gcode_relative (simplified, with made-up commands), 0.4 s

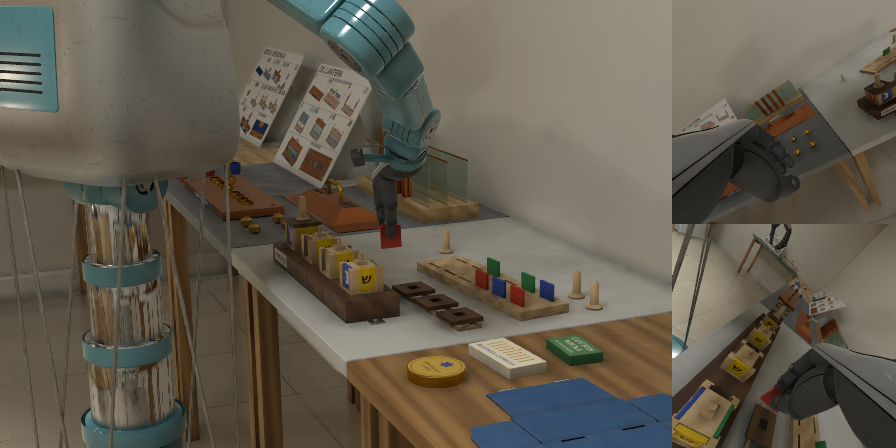R 278 -334 121, 3 2 -100, 65 76 4, 0, tips 15 40 124, 21 55 126, 4 56 125. L 338 285 217, 0 -15 -99, -94 34 -5, 12, tips 15 -33 124, 21 -60 126, 4 -61 125. Base. Camera -1141 -1380 553, 75 61 -23, 63 -78 -3

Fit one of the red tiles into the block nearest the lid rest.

T1 G91 G1 X-51.5 Y16.5 Z0.1 A0.5 B-0.4 C7.0 S0.0
T2 G91 G1 X0.0 Y0.0 Z0.0 A0.0 B0.0 C0.0 S11.9
